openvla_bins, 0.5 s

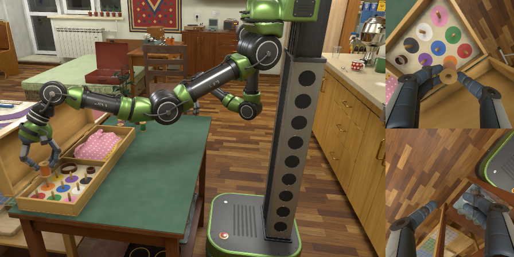R -7 -103 1806, -2 91 42, 56 36 -75, 50, tips 0 -34 146, 12 32 147, -12 33 147. L -476 114 924, -1 91 42, -80 24 -55, 23, tips 0 20 145, 12 -21 146, -12 -19 146. Base. Camera 1371, 1 -91 -42

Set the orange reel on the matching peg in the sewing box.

128 128 128 128 128 128 101 128 128 128 128 128 128 128 128 128 124 135 133 128 128 128 17 128 128 128 128 128 128 128 128 128 128 128 128
